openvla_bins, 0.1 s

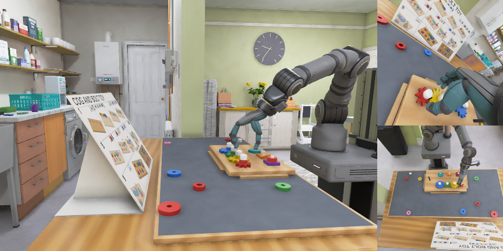R 173 60 761, -1 99 15, -93 -6 36, 45, tips 12 10 104, 17 68 106, 3 68 105. Base. Camera 265, 1 -99 -14

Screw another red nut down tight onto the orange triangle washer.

119 129 126 128 113 126 144 128 128 128 128 128 128 128 128 128 128 128 128
